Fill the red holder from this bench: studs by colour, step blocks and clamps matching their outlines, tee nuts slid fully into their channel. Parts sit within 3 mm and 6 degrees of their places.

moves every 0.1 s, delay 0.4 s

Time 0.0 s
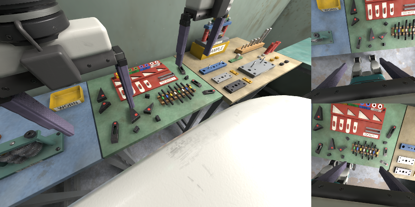C552 R536552344500600500586500552128e599485303 L471553282500600500585500552128e406494244 E469552

hold
R500503500 L500503500
R500509500e500509500 L500509500e500509500
R500517500e500518500 L500517500e500518500
R500523500e500522500 L500523500e500522500
R500526500e501522501 L500526500e499523501
R500523500e501521501 L500524500e499522501
R500519500e500519500 L500519500e500519500
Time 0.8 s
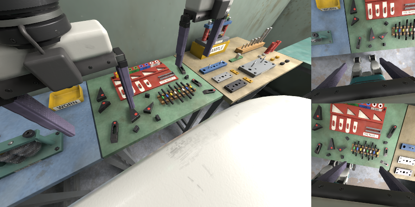C552 R536552344500600500586500552128e599484303 L471554283500600500585500552128e406493245 E469552

R500517500e500519499 L500517500e500518499
R500514500e499518499 L500514500e501517499
R500507500e499511499 Le501511499
hold
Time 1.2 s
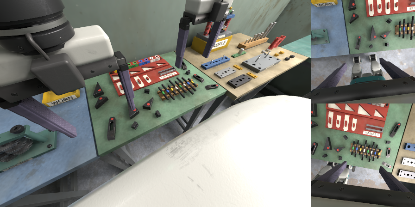C552 R536553344500600500586500552128e599485303 L471555282500600500585500552128e406494245 E469552

hold
hold
hold
L500501500
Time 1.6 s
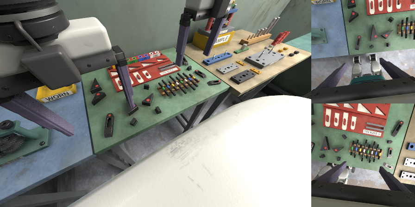C552 R536551344500600500586500552128e599485302 L471553282500600500585500552128e406494244 E469552

R501500500
R503500500500501501500
R506500501500503501500
R510500501500505501500
R513500500500506502500
R515500499499507503500e515509492
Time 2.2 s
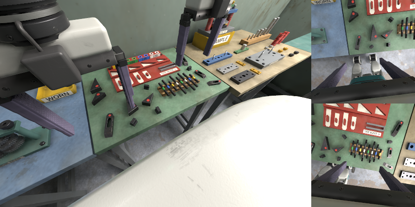C552 R536552344500600500586500552128e599485303 L471553282500600500585500552128e406494245 E469552

R516501498498508504500e516510491
R517502498498508504500e518514491
R517505497498509504500e519518492
R516507495497510505500e520521493
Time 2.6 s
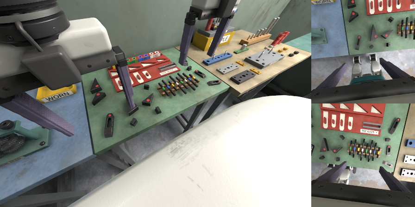C552 R541551345497600500589503545128e605489300 L471553282500600500585500552128e406494245 E469552

R514509494496509506500e520524493
R511511493496508506500e518528495
R506513492495507506500e516531498
R501514491494506507500e513533501
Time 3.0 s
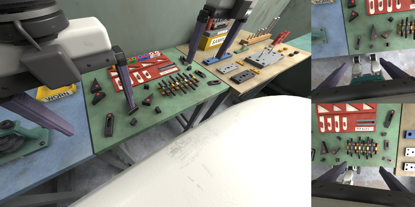C552 R548552344491600498594509534128e611494297 L471553282500600500585500552128e406494245 E469552

R496515490494505507500e510534503
R491515489493503506500e505534508
R485514488493501505500e501534512
R480513488494499505500e497535516
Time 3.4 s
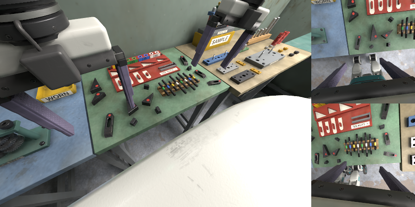C552 R552558340479597493596522519128e621511295 L471553282500600500585500552128e406494245 E469552

R477511487495497504500e492534519
R474508487496496503500e488531522
R472506487497494502500e482528526
R470503486498492500500e479519527
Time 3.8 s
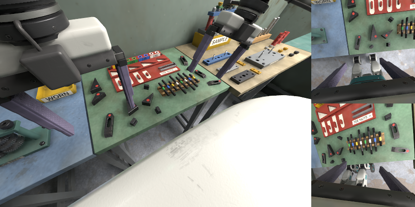C552 R547564335469594484593533513128e622526300 L471553282500600500585500552128e406494245 E469552

R470501486499492499500e477510526
R472499487501492498500e475506525
R474497488503492496500e474503525
R476496488504492495500e472496524
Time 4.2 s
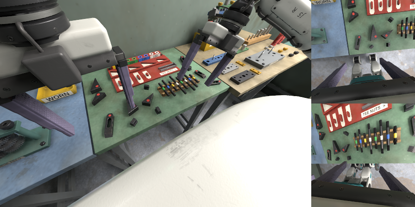C552 R535568329467591476591538518128e614538311 L471554283500600500585500552128e406494245 E469552

R479495489505492495500e473493521
R482495490506492494500e473488519
R485495492507493494500e475486516
R487494493508494494500e477485513 Le499499499
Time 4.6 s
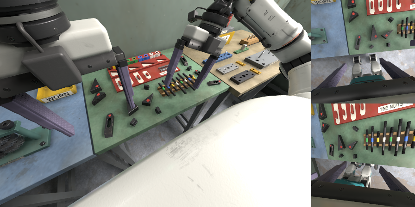C552 R525567324474593475590533529128e605540319 L471553282500600500585500552128e406494245 E469552

R490495494508495494500e480483510
R492495496507496495500e480485508
R494495497507497495500e484485506
R495496498507497496500e487485504
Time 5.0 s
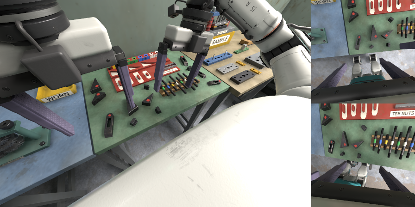C552 R516565319487598482588520543128e590533329 L471554282500600500585500552128e406494245 E469552

R496496499506498497500e490489503
R498497499504499497500e491491502
R499498500503499498500
R499499500502499499500
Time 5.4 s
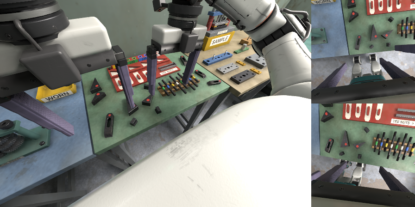C552 R513562318496600494587507550128e582526332 L471553282500600500585500552128e406493244 E469552

hold
hold
hold
E507499
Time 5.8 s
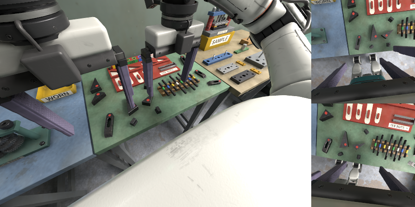C552 R512561317500600500586500552128e579523333 L471553282500600500585500552128e406494244 E469552

E530496
E562492
E591489
E606487
E600487
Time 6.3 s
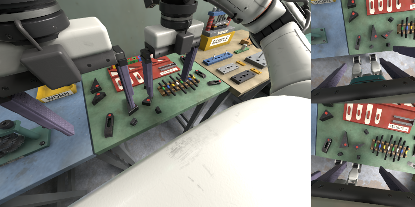C552 R513561317500600500586500551128e581523331 L472553283500600500586500551128e407494246 E470552

E573490
hold
hold
hold
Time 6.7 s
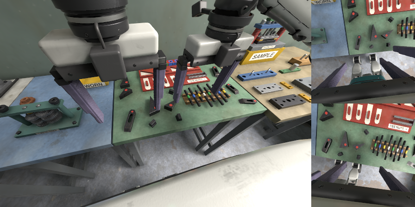C549 R544562306500600500599500515128e612524294 L492554290500600500599500515128e418494280 E492549

hold
hold
hold
hold
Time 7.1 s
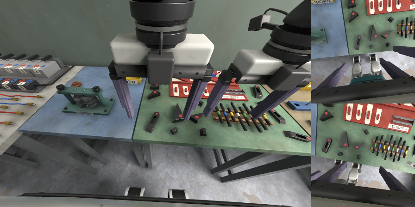C548 R557563297500600500600500496128e622524272 L504554290500600500600500496128e429495294 E503548

B500500498
B500500492
B500500483
B500500474
B500500466
R501500499 B500500458
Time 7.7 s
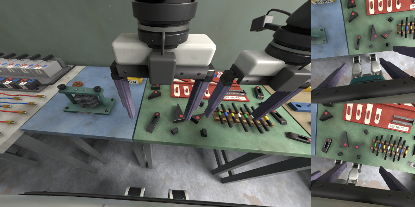C548 R557563296500600500600500496128e622524272 L504554290500600500600500496128e429495294 E503548

L501500500 B500500450
B500500444
B500500438
B500500432
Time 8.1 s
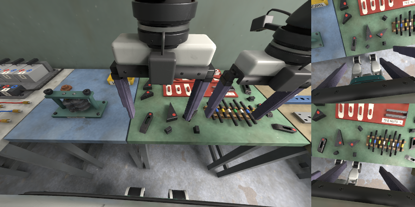C548 R557563296500600500600500496128e622524271 L504554290500600500600500496128e429495294 E503548

B500500428
R501500500 B500500425
B500500422
B500500420
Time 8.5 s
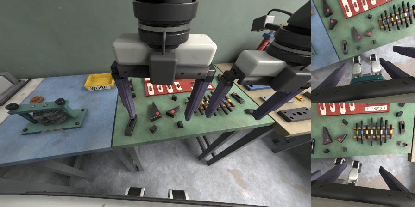C548 R557563296500600500600500496128e622524271 L504554290500600500600500496128e429495294 E503548

B500500420
B500500420
B500500421
B500500424
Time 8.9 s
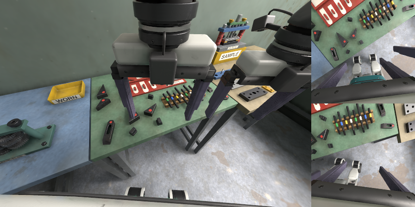C548 R558563296500600500600500496128e622524271 L504554290500600500600500496128e429495294 E503548

B500500427
B500500431
B500500436
B500500443
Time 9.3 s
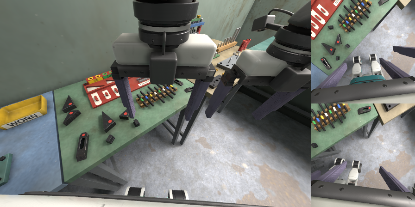C548 R558563296500600500600500496128e621524275 L504554290500600500600500496128e427495292 E503548

B500500449
R499500500 B500500456
B500500464
B500500472
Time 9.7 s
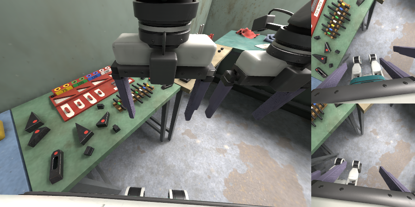C548 R558563296500600500600500496128e621524274 L504554290500600500600500496128e428495293 E503548

L499500500 B500500481
B500500490
R499500501 B503500497
B512500500
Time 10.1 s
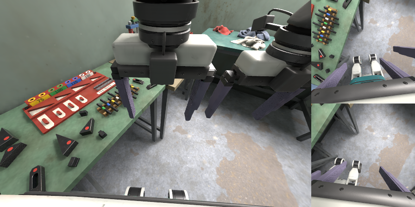C548 R557563296500600500600500496128e622524273 L504554290500600500600500496128e428495294 E503548

R500500501 B525500500
B538500500
B548500500
B556500500
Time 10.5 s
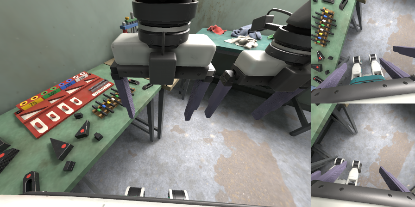C547 R557563297500600501600500496128e622524271 L504554290500600500600500496128e429495294 E503548

B560500500
B560500500
B557500500
B550500500
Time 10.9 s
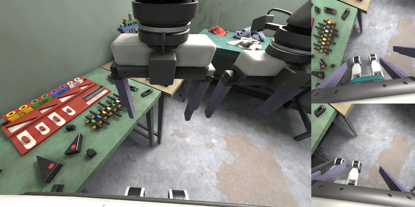C548 R557562297500600501600500496128e622524272 L504554290500600500600500496128e429495295 E503548

B541500500
B530500500
B516500500
B504500502
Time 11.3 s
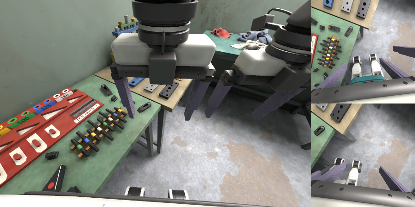C548 R557563296500600500600500496128e622524271 L504555290500600500600500496128e429495294 E503548

B499500509
B499500519
B500500529
R499500501 L499500501 B500500538
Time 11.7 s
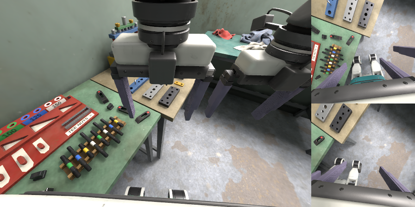C548 R557563296500600500600500496128e622524271 L504555290500600500600500496128e429495294 E503548

B500500547
R499500500 B501500555
B501500562
B500500568
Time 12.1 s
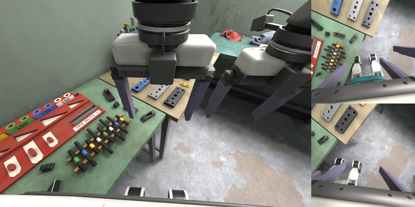C548 R557563296500600500600500496128e623524270 L504554290500600500600500496128e430495295 E503548

L499500499 B500500573
B500500576
R500500501 B500500578
B500500578
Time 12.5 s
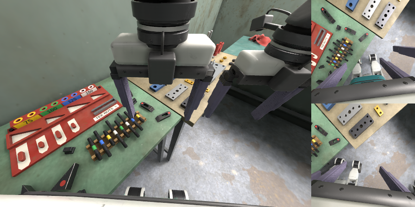C548 R557563297500600500600500496128e622524272 L504554290500600500600500496128e429495294 E503548

L500500500 B500500577
B500500575
B500500572
B500500567
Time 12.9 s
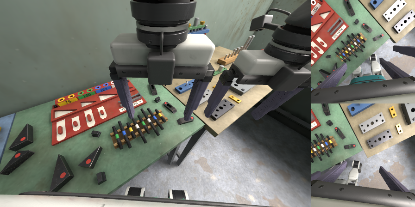C548 R557563297500600500600500496128e622524272 L503554290500600500600500496128e429495294 E503548

B500500561
B500500554
B500500546
B500500537
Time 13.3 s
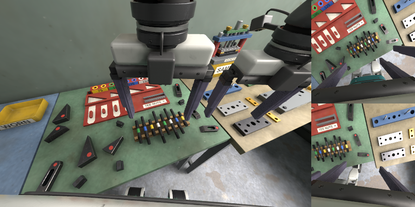C548 R557563297500600500600500496128e623524269 L504554290500600500600500496128e431495296 E503548

L501500500 B500500527
R501500499 B500500517
L501500500 B500500508
hold
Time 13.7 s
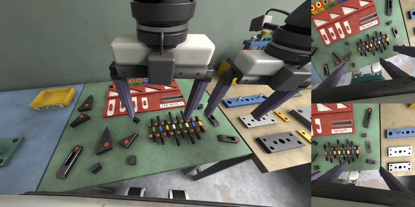C548 R557563297500600500600500496128e623524270 L504554290500600500600500496128e430495295 E503548

hold
L500506502497499500460
L500514504493499500460
L500525508487497500460
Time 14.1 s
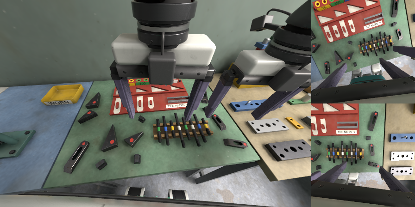C548 R557563296500600500600500496128e622524272 L504554290500600500600500496128e429495294 E503548

L501534510481496501500
L501541512478496500460
L501544513477495500460
L501542512478495499460e507541512
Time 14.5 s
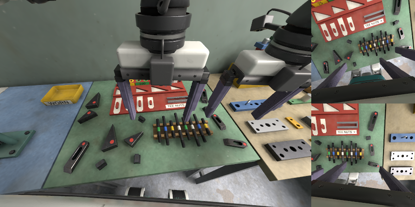C548 R557563297500600500600500496128e622524272 L504561292500599489600500498112e429501298 E503548

L501538511481496499467
L500527508486497499500
L500517505492498499500
L500508502497499500500
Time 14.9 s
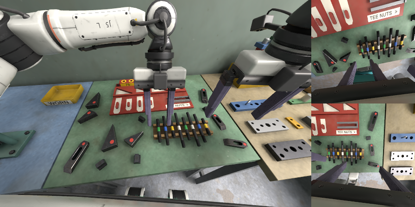C548 R557563296500600500600500496128e622524272 L504579297502589455600500505031e431520305 E503548

hold
hold
L501505501
L501511501
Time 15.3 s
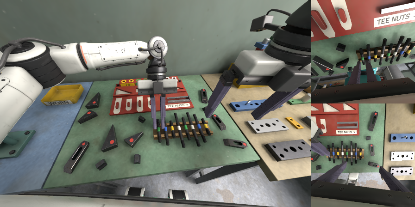C548 R557563296500600500600500496128e622524272 L504588300505582442600500509018e433530306 E503548

L500513500
L500511500
L500508500
L500505500501500500482
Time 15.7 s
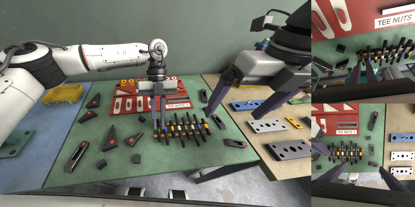C548 R557563297500600500600500496128e622524272 L505589300505582443600500509018e434530306 E503548

hold
L500501500
hold
hold
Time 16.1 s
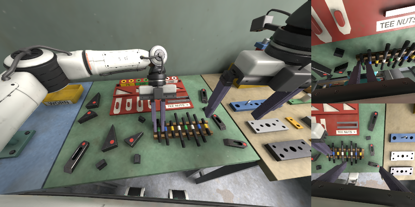C548 R557563296500600500600500496128e622524272 L505594300505582443600500508018e434533306 E503548

hold
hold
hold
R499507502495499500460e497499503 L500492500
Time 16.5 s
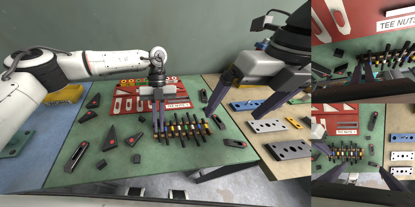C548 R557563297500600500600500496128e622524272 L505594300505582443600500508011e434533306 E503548

R497515505489498500460e495498506 L499482502501500500500
R494526510481496500460e487498515 L497472514508500500500
R492535513474494501500e478499524 L494466527516500501500
R492540515472494500460e469499530 L491471539524500502500
R493539514474495499460e463502532 L489480546529499503500
R494530511480496499460e466502526 L488486550531499503500
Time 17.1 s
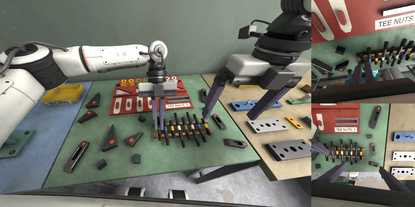C548 R556569299500599483600500499111e619523275 L504587302505585448600500508011e433528306 E503548

R496519507488497499467e475500517 L488489551532499503500
R499508503495498500500e487498508 L489492551532499503500
R500502501e497500502 L488494551532500503500
Re500499500 L488495552532500503500
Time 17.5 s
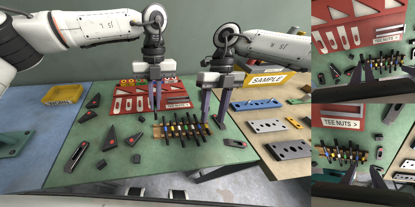C548 R553585304504584446600500507032e604524288 L499577322501599486600500509011e429513302 E503548

L487495552532499503500
R499500500 L488496553532499503500
L488497553531499503500
R500500500 L490499550528500503500
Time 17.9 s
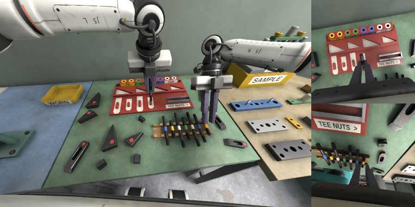C548 R552587306505582442600501509018e600524290 L495574342497596529599500510011e426507300 E503548

L492501546524500502500
L494504535515500501500e506509505
L496505523508500501500
L497503511
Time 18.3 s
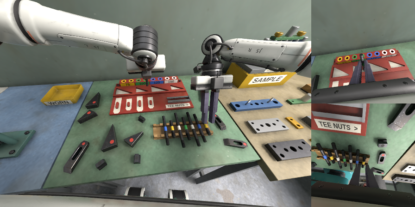C548 R552587305505582443600500509018e601524290 L489573367492568572599500511011e424507299 E503548

hold
hold
L500500500
R500501500
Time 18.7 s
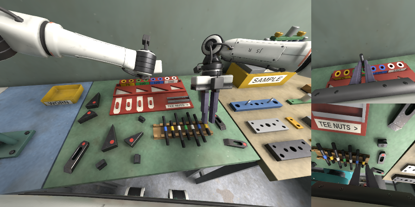C548 R552587305505582443600500509018e601524290 L487574378491556582599500511011e426510301 E503548

R500506500 L500502500
R500511499500501499500e499502501 L499504500500499500500
R500512500e498499501 L499506501
R500511500e498498501 L500509500
R500508500e499498500 L500513500
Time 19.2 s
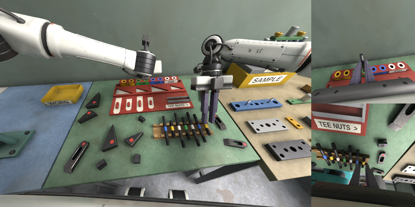C548 R552588305505582443600500509018e601524290 L487574378491556582599500512011e426510301 E503548

R500505500500500500482 L500516500
R500502500 L500513500
R500501500 L500509500
L500505499
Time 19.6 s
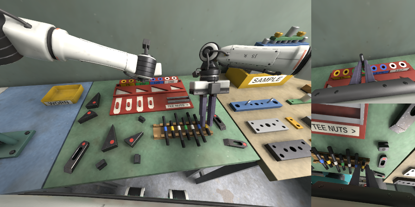C548 R552593305505582443600499508018e600524290 L486578379490556582599500512011e427511302 E503548

hold
L500500500
hold
hold
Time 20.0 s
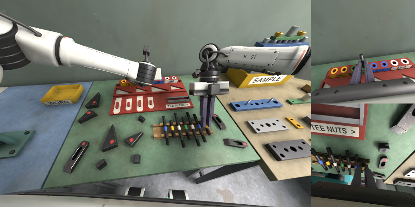C548 R552593305505582443600500508011e600524290 L486583379490556582599500512011e428514303 E503548

hold
L500500500500500500510
hold
hold
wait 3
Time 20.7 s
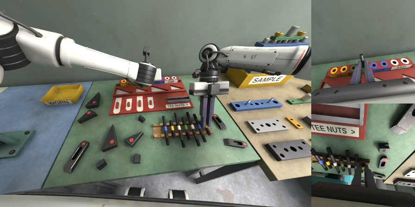C548 R552593305505582443600500508011e600524290 L486583379490556582599500512011e428514303 E503548

R500496500 L501500495
R500488500 L501500486
R499475501501500500500 L499497471497500500500
R497461502502500500500e497477497 L496493453493500499500
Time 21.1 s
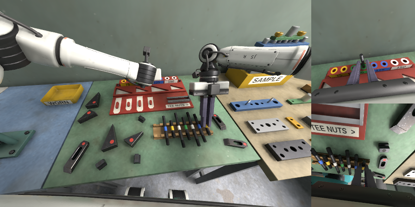C548 R552593305505582443600500508011e600524290 L486583379490556582599500512021e428514303 E503548

R491452506504499501500e492465495 L491489442490500499497
R484450512508499501500e487465496 L487486438487500499500
R475454519513498501500e483470498 L484485437484500498500
R467461525517497501500e477473500 L483484437482499498500
